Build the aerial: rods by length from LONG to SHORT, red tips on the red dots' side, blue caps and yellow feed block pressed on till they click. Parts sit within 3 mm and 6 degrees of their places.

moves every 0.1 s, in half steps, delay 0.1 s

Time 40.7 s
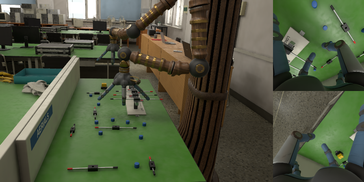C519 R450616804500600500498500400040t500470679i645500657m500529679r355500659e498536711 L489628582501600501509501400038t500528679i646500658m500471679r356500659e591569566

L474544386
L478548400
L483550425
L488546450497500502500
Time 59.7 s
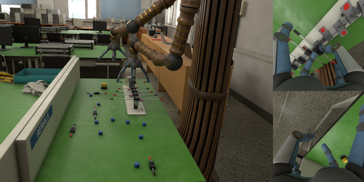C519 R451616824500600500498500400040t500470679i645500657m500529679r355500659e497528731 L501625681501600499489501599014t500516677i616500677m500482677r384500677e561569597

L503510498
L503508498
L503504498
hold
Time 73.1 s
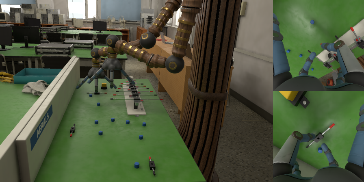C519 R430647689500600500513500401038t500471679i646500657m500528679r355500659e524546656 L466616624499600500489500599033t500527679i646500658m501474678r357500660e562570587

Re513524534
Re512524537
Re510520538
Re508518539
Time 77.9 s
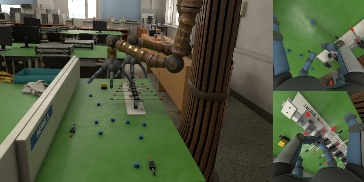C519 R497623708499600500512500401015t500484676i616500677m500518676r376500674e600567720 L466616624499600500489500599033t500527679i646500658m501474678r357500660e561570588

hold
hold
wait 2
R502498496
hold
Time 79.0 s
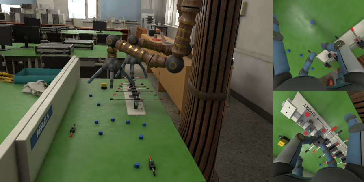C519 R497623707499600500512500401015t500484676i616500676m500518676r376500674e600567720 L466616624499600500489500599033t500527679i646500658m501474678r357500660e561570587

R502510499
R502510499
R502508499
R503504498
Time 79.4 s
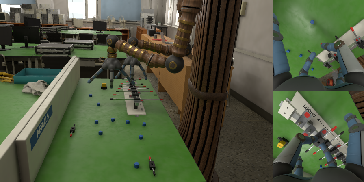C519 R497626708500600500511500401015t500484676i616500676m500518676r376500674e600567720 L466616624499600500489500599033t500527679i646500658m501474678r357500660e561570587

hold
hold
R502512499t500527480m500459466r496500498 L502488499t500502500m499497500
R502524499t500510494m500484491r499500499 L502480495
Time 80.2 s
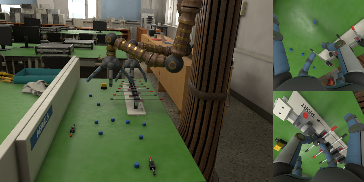C519 R497631708500600500511500401018t500481677i616500676m500518677r376500674e601567720 L464613620499600500490500600038t500529679i646500658m500471678r357500660e560569588

R503492498t500498499i504500498m500505500r499500499 L453516396500544500500
R501478497t500498500m500506501r498500499 L450520391500556500500
R501468502 L450524388498562501500
R504466511t500498501i510500495m500503501r493500496 L450528388498564501500
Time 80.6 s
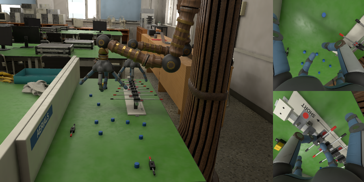C519 R497630708500600500511500401024t500478676i618500675m500522676r377500674e601567720 L454616599500600501521499598038t500529679i646500658m500471678r357500660e555569586

R508470535t500497502i514500492m500502502r484500489 L451530390499564503500
R512474562t500497502i515500491r486500491 L451532392499566503500
R520476592t500497501i514500491m500502501r489500491 L451536392498566501500
R531476616t500498501i511500492r491500493 L449538389497566502500
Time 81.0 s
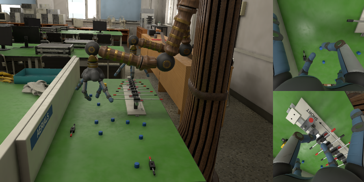C519 R498623715500600500511500401031t500476678i632500668m500526679r364500666e602567721 L443623575501600501565499576038t500529679i646500658m500471678r357500660e546566584

R547476623i509500493r495500496 L449540389498568504500e438476480
R558478619r491500492 L450544391499568503500
R574480610r495500496 L455548399498556501500
R588482599r497500497 L460550410497542502500
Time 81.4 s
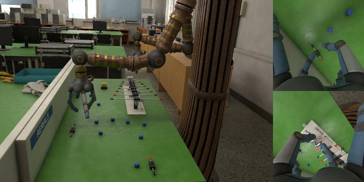C519 R508618741500600500511500401034t500474679i644500659m500527679r357500661e609564724 L431632551501600501594499534038t500529679i646500658m500471678r357500660e531561579

R605482583i501500499 L471550432498526504500
R619484564 L482548455498512504500
R629490544 L490538478
R632492526 L496526493
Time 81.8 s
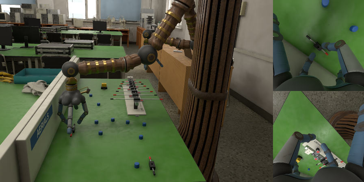C519 R529615759500600500511500401034t500474679i645500658m500527679r355500658e629556727 L424644536501600501599499512038t500529679i646500658m500471678r357500660e520555571

R629496509 L500514500498500501500
R621500498
R601504491
R579506490e555454464
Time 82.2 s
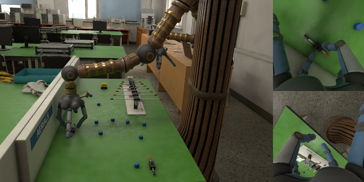C519 R557614762500600500511500401034t500474679i646500658m500527679r354500658e654540722 L424647535501600500599499512038t500529679i646500658m500471678r357500660e519554570

R552508491
R531510494
R517508497
hold
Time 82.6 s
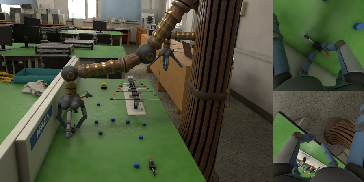C519 R569616760500600500511500401034t500474679i646500658m500527679r354500658e663532716 L424648535500600500599500512038t500529679i646500658m500471678r357500660e519554570

hold
R500500500
hold
hold
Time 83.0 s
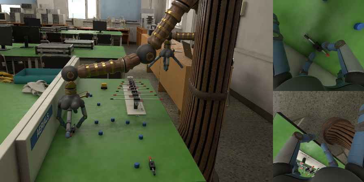C519 R570616760500600500511500401034t500474679i646500658m500527679r354500658e663532716 L424648535500600500599500512038t500529679i646500658m500471678r357500660e519554570

hold
R501500502
hold
R502500499
hold
L502504499t500497500m500503500r497500497
L501518502501502502500t500491500m500509500
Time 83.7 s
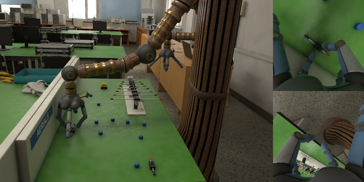C519 R570616761500600500511500401034t500474679i646500658m500527679r354500658e663532716 L424648535500600500599500512038t500529679i646500658m500471678r357500660e519554570

L502526503t500489500m500511500
L501520502t500498499m500503499r497500497
L502508499t500486493i496500503m500520489r499500499
Lt500472481i493500506m500539471r502500502
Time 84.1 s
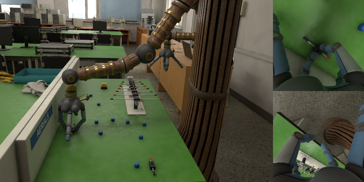C519 R570616760500600500511500401034t500474679i646500658m500527679r354500658e663532716 L424652535500600500599500511021t500520679i646500658m500479679r357500661e518553570

L503500501t500461469i492500506m500551452r505500504
Li492500506m501551452r507500506
L503494501t500463470i492500506r507500506
L503484501i492500505r506500504
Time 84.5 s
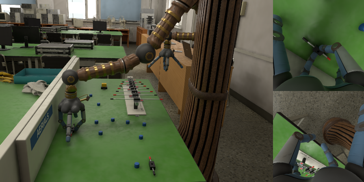C519 R570616760500600500511500401034t500474679i646500658m500527679r354500658e663532716 L424653535500600500599500511014t500516676i637500665m499482676r364500666e518553570

L506472510500502500500i492500505
L514462533i492500505r502500501
R503500501 L526456561500504500500i492500505r499500499
L540456590500510500500i491500505
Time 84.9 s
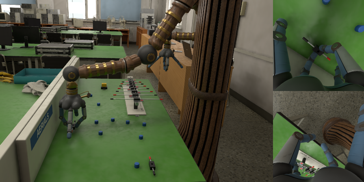C519 R570616760500600500511500401034t500474679i646500658m500527679r354500658e663532716 L425647539500600500599500510014t500516676i627500671m500482676r374500673e522556572

L546458610500516500500
L549462619500522500500
L548466622502528499500i496500501
L548470622502534499500
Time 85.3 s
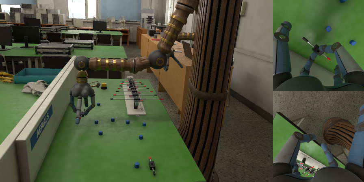C519 R570616761500600500511500401034t500474679i646500658m500527679r354500658e663532716 L434638561499600499600501499014t500516676i619500676m500482676r376500674e537564580

L548472622502536499500
L551474623501538497500
L551474623501538497500
L552474624502538499500
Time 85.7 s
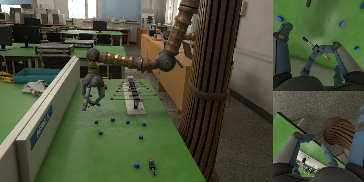C519 R570616761500600500511500401034t500474679i646500658m500527679r354500658e663532716 L444632587499600499596501473014t500516676i615500677m500482676r376500674e549567584

L550476625502538499500
L551478623501538497500
L550478621502538499500
L548480622502536499500
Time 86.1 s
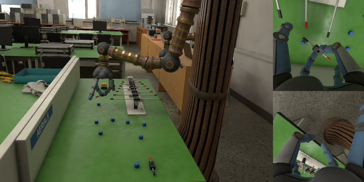C519 R570616761500600500511500401034t500474679i646500658m500527679r354500658e663532716 L455626614499600499585500447014t500516676i616500677m500482676r376500674e555569587

L548480622502536499500
L550480621502538499500
L551482623502538499500
L551482623502536499500
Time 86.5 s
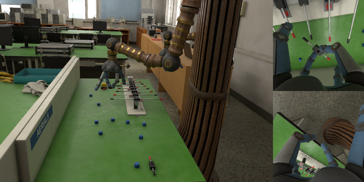C519 R570616761500600500511500401034t500474679i646500658m500527679r354500658e663532716 L466622641499600499567500425014t500516676i616500677m500482676r376500674e556568591

L550484621502536499500
L549484619502536499500
L549486619502536499500
L550486621502536499500
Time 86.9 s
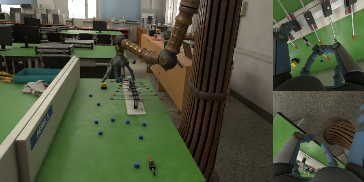C519 R570616761500600500511500401034t500474679i646500658m500527679r354500658e663532716 L477619668499600499544500410014t500516676i616500677m500482676r376500674e552566598

L551490623502534499500
L550492621502528499500
L548496618502522499500e478474567
L542500607503516501500
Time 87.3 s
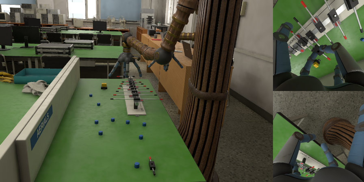C519 R570616761500600500511500401034t500474679i646500658m500527679r354500658e663532716 L488617696499600499520499402014t500516676i616500677m500482676r376500674e545562610

L538506591503510501500
L529514567
L519520542
L508520518504500500500
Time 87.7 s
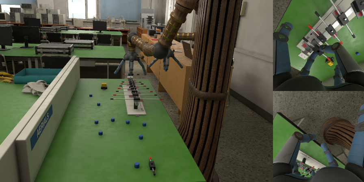C519 R570616761500600500511500401034t500474679i646500658m500527679r354500658e663532716 L496619716499600499511499401014t500516676i616500677m500482676r376500674e542556623

L502516503
L500510496502500499500
L501504497
hold
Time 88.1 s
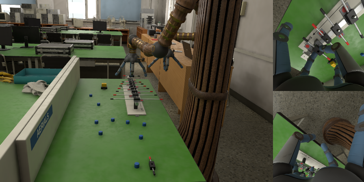C519 R570616761500600500511500401034t500474679i646500658m500527679r354500658e663532716 L497623719500600500511500401014t500516676i616500677m500482676r376500674e542556624

hold
L501498497
hold
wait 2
L502498496
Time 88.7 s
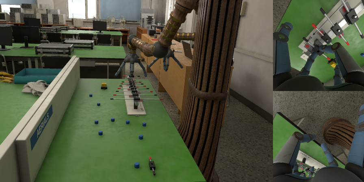C519 R570616761500600500511500401034t500474679i646500658m500527679r354500658e663532716 L497623719500600500511500401014t500516676i616500677m500482676r376500674e542556624

hold
L502498496
hold
hold
L497504499
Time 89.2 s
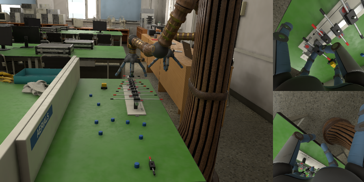C519 R570616761500600500511500401034t500474679i646500658m500527679r354500658e663532716 L497623718500600500511500401014t500516676i616500677m500482676r376500674e542556624

L496510500
L497512499
L502510499
L502510499
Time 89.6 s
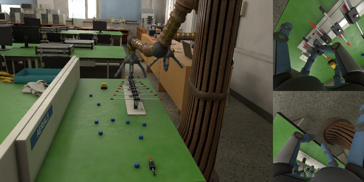C519 R570616761500600500511500401034t500474679i646500658m500527679r354500658e663532716 L496625719500600500511500401014t500516676i616500677m500482676r376500674e541556624

L501508497
L502504496
hold
hold
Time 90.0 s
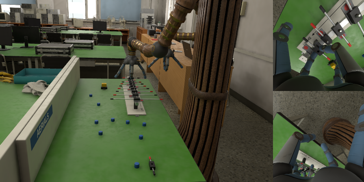C519 R570616761500600500511500401034t500474679i646500658m500527679r354500658e663532716 L496627719500600500511500401014t500516676i616500677m500482676r376500674e541556624

hold
Rt500496501i498500501m500504501r501500501
Rt500476507i490500508m500524507r510500508
Rt500446507i478500515m500553507r522500515 Lm500550453
Rt500435501i470500518m500570500r530500518
Rt500445493i474500513m500558493r526500513
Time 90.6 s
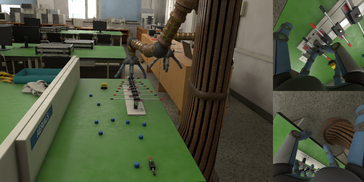C519 R570616761500600500511500401086t500446686i636500665m500551686r365500666e663532716 L496627719500600500511500401014t500516676i616500677m500482676r376500674e541556624

Rt500468492
hold
hold
Rt500500499
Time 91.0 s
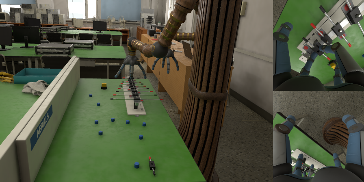C519 R570616761500600500511500401196t500392680i611500678m500607680r389500678e663532716 L496627719500600500511500401014t500516676i616500677m499482676r376500674e541556624

Rt500502500i498500501m501500500r501500501 Lt500465472m501549456
Rt500512500i493500500m500494500r507500500 L501506497t500482489m500527483r497500499
Rt500513500i487500500m500489500r512500500 L501520497t500501500m500501500r499500500
Rt500510500i488500500m500489500r511500500 L502524499m500499500
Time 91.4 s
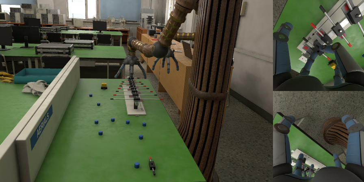C519 R570616761500600500511500401193t500394679i607500679m500607679r393500679e663532716 L496628719500600500511500401015t500516677i616500677m499482676r376500674e541556624

Rt500506500i488500500m500489500r511500500 L502518499t500501499m500499499r501500501
Rt500505500i488500500m500489500r511500500 Lt500501499m500497500
Rt500504500i488500500m500489500r511500500 L501512497t500503500i504500498m500494501r497500498
Rt500505500i488500500m500489500r511500500 L502502499t500507501i517500491m500489502r488500492
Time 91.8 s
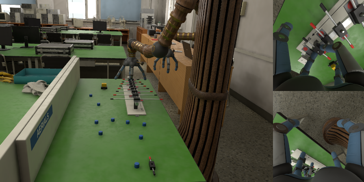C519 R570616761500600500511500401165t500407679i590500679m500592679r408500679e663532716 L496630719499600501511501401018t500520677i616500677m499482676r377500675e541556624

Rt500507500i488500500m500489500r511500500 L502488499t500509502i520500489m500486504
Rt500508500i488500500m500489500r511500500 L503474494t500505501i516500490m501484505r490500493
Rt500509500i488500500m500489500r511500500 L503462485i513500491m501486505r493500495
Rt500509500i488500500m500489500r512500500 L507464455i510500492m501496502r494500495
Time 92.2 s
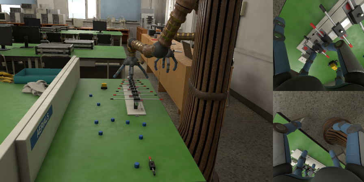C519 R570617761500600500511500401144t500415679i575500679m500578679r422500679e663532716 L496628719500600501511501401037t500528679i634500666m500472678r365500667e542556624

Rt500509500i488500500m500488500r512500500 L512472420499498498500i508500494m500503499r495500496
Rt500509500i488500500m500488500r512500500 L515482388499494498500m500505499r495500496
Rt500509500i488500500m500488500r512500500 L517488371498490501500m500504499r495500496
Rt500511500i488500500m500487500r512500500 L519494363498484501500r495500495
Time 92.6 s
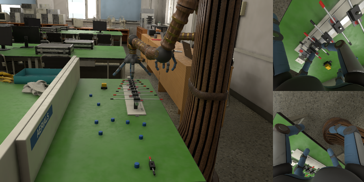C519 R570616761500600500511500401121t500425679i563500679m500566679r434500679e663532716 L497622707500600501512501401040t500528678i645500658m500468679r361500664e548562612

Rt500512500i488500500m500487500r513500500 L520498360497480499500r496500496
Rt500512500i488500500m500487500r513500500 L517500359497476499500r496500496
Rt500512500i488500500m500487500r513500500 L517502359497474499500r497500497
Rt500513500i488500500m500487500r513500500 L517504359497472499500
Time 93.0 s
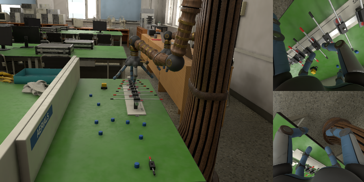C519 R570616761500600500511500401092t500439679i548500679m500550679r449500679e663532716 L501621677500600501525501403038t500528678i646500658m500471679r359500662e565570592

Rt500513500i487500500m500487500r513500500 L519504358497470499500
Rt500513500i494500500m500493500r511500500 L518506357497468499500r497500497
Rt500513499i494500499m500493499 L516506358498468501500r497500497
Rt500513499r504500499 L516508358498470501500r497500497
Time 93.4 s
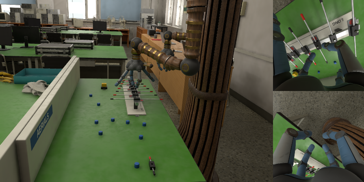C519 R570616761500600500511500401060t500456679i533500679m500535680r465500680e663532716 L505621647500600501545501411038t500528678i646500658m500471679r360500663e584571578

Rt500511496i481500492m500480492r518500492 L517508359497470499500r497500497
Rt500501500i499500500m500498500r501500500 L517508359497470499500e572482464
Rt500502500i497500499m500496499r504500499 L515510360498470501500r495500496
Rt500516493i482500490m500481489r519500489 L515510360498470501500r494500495
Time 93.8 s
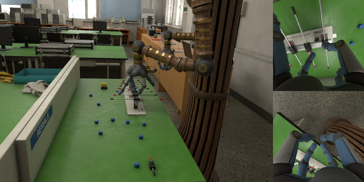C519 R570616761500600500511500401031t500471677i521500675m500521676r478500676e663532716 L508623613500600501566501425038t500528678i646500658m500471679r363500665e601568569

Rt500500501i505500502m500505502r495500502 L517510359497470499500r494500495
Rt500495503 L518510361497470499500r495500496
L516512362498470501500r495500496
L514512363498470501500r495500496
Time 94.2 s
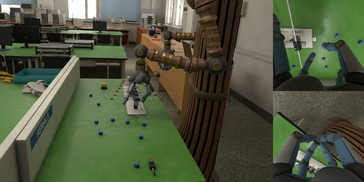C519 R570616761500600500511500401030t500473677i523500676m500523677r477500677e663532716 L512625583500600501581500442038t500528678i646500658m500471679r359500662e614564567

L516512362497470499500
Rr499500500 L516514362497470499500
L514516363498470501500
L514516363498470501500
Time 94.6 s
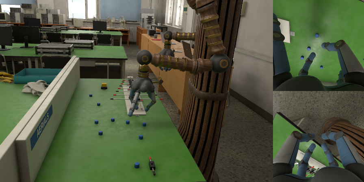C519 R570616761500600500511500401039t500471679i529500679m500529679r471500679e663532716 L516628553500600501592500462038t500528678i646500658m500471679r354500658e618562569

L514516363497470499500
L514516363497470499500
L514516363497470499500
L514518363497472499500
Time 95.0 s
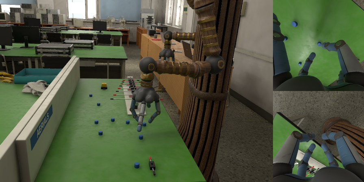C519 R570616761500600500511500401039t500471679i529500679m500529679r471500679e663532716 L519631523500600501599500484038t500528678i646500658m500471679r354500658e610565571

L513520364497474499500
L512520376496480500500
L510518396496486500500
L508516408495488498500
